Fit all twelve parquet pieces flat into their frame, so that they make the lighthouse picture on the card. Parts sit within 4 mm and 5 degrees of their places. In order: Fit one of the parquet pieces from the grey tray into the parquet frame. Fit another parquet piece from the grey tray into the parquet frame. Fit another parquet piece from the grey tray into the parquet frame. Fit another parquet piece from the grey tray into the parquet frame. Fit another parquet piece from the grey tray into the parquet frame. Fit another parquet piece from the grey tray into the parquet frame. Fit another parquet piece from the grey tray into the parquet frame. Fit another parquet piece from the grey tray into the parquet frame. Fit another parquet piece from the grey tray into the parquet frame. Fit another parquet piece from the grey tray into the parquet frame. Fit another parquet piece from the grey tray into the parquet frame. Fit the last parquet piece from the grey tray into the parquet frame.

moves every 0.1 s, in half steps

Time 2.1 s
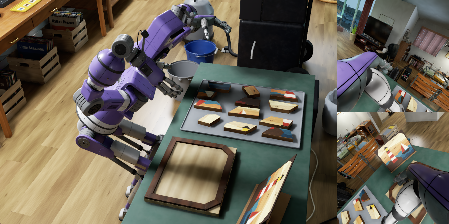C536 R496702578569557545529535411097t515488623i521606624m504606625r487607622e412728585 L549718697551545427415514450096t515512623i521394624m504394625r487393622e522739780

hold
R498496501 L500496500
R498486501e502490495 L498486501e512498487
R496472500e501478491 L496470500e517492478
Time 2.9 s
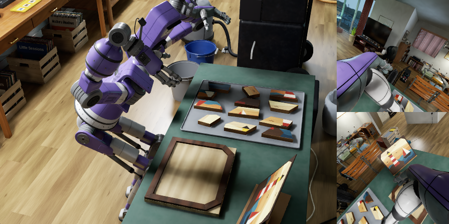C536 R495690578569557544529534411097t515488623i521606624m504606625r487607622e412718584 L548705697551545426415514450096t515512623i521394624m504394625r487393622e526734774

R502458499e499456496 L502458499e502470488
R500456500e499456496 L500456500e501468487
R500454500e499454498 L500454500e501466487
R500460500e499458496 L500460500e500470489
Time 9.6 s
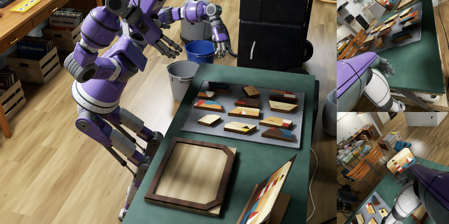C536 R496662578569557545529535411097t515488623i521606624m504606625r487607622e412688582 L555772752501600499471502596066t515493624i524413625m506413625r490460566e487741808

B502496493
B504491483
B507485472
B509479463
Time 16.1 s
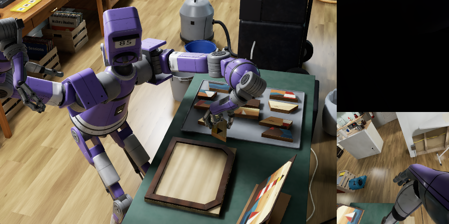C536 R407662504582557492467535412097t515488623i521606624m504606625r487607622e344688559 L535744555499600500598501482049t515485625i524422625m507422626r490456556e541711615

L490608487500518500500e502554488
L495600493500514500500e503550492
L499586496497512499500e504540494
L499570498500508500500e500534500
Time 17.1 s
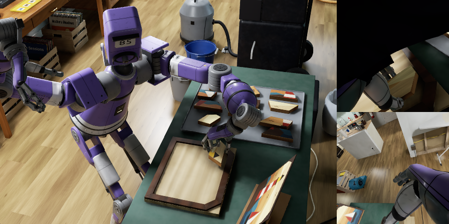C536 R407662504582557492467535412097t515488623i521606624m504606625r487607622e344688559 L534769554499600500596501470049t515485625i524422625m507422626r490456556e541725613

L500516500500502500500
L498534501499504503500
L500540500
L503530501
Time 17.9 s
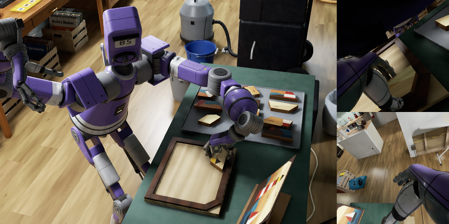C536 R407662504582557492467535412097t515488623i521606624m504606625r487607622e344688559 L536777554497600500595503469049t515485625i524422625m507421626r490456556e541729612

Lt500494500i500503500m500503500
Lt500501500i500499500m500499500
L500502500t500501500i500499500m500499500
Lt500502500i500498500m500498500
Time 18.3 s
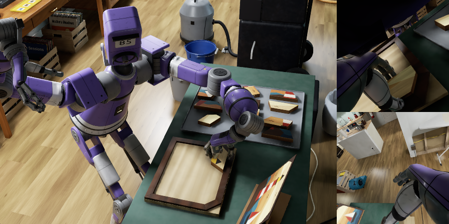C536 R407662504582557492467535412097t515488623i521606624m504606625r487607622e344688559 L537777554498600500595502469052t515487625i524420626m506420626r490456556e541729612

Lt500502500i500498500m500498500
Lt500505500i500496500m500496500
Lt500505500i500497500
Lt500505500i500499500m500498500
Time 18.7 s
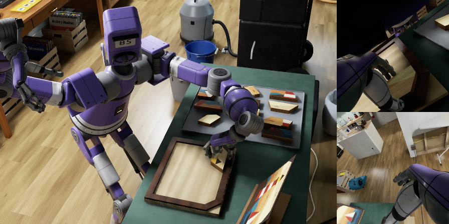C536 R407662504582557492467535412097t515488623i521606624m504606625r487607622e344688559 L537777554498600500595502469059t515490625i524416626m506416626r490456556e541729612

Lt500504500
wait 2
L502500499
hold
L500500500
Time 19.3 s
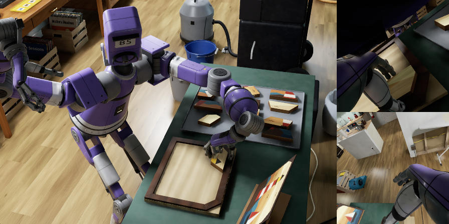C536 R407662504582557492467535412097t515488623i521606624m504606625r487607622e344688559 L537777554498600500595502469062t515493625i524416626m506416626r490456556e541729611

hold
Lt500499500
L500498500
L500490500t500498500
L500478500t500502500i500497500m500497500r500501502
L500462500t500502500r500501505
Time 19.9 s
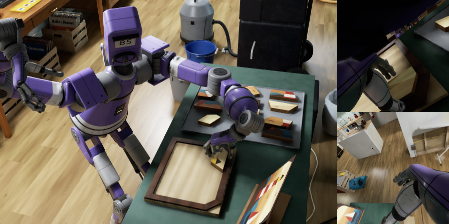C536 R407662504582557492467535412097t515488623i521606624m504606625r487607622e344688559 L537775554497600500595502469062t515492625i524416626m506415626r490457556e541729612

L502452499499502498500i500497500r500501505
L514460488490504491500r500501505e499468503
L525476477479506485500r500501505
L529488480471508482500r500502504
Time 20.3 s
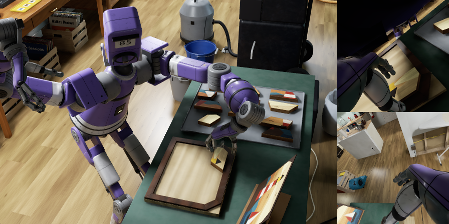C536 R407662504582557492467535412097t515488623i521606624m504606625r487607622e344688559 L540768551503600493594495467066t515494625i524413626m506413626r490458563e541723612

L528490489469508478500r500501503
L525492503469508476500
L520492513471510475500
L518494523472510474500e531490578
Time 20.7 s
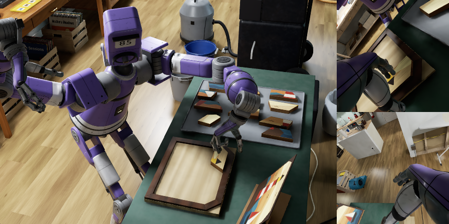C536 R407662504582557492467535412097t515488623i521606624m504606625r487607622e344688559 L545766550519594471589471464066t515494625i524413626m506413626r490459566e547721623

L515496533474510474500
L511498549477510470500
L507500566482512471500
L502502585493514473500
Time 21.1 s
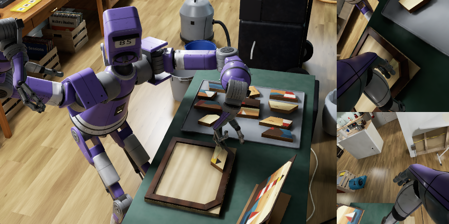C536 R407662504582557492467535412097t515488623i521606624m504606625r487607622e344688559 L549765559535582454577447465066t515494625i524413626m506413626r490459566e552720641

L496504603505514476500
L488506610517512484500e504490578
L485506612527512493500e501490562
L480508601535510505500e499496541
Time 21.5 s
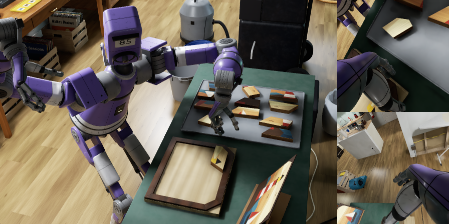C536 R407662504582557492467535412097t515488623i521606624m504606625r487607622e344688559 L547766582541581457566442453066t515494625i524413626m506413626r490459566e553719658

L479510593538510513500e500502528
L477508583536510520500e499502520
L478510574535508523500e500504515
L476510570534508525500e500504511
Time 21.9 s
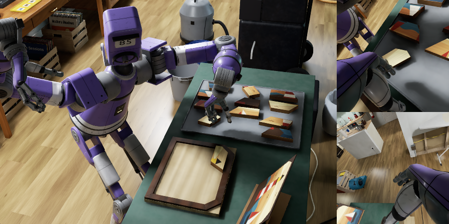C536 R407662504582557492467535412097t515488623i521606624m504606625r487607622e344688559 L542768600528593476568463437066t515494625i524413626m506413626r490459566e553719664

L474512564533508528500
L474510558529508529500
L472512554527508530500
L473512545521508526500
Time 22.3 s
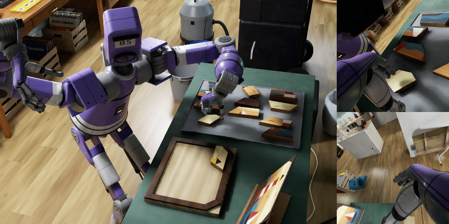C536 R407662504582557492467535412097t515488623i521606624m504606625r487607622e344688559 L536770614508600495568490427066t515494625i524413626m506413626r490459566e553722667

L476512536515506520500
L485506521
L495502509503500503500
hold
